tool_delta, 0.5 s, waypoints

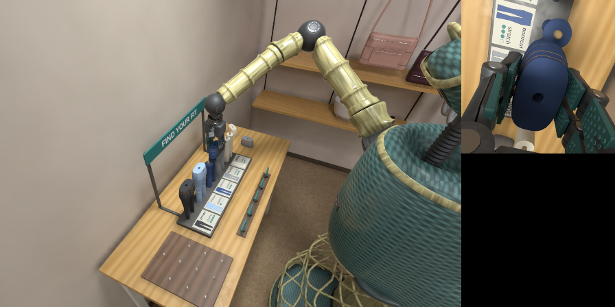R -45 718 840, 0 100 0, -90 0 44, 45. Camera 963, 2 67 74, 100 -4 0

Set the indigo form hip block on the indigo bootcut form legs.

R527511512499501494480
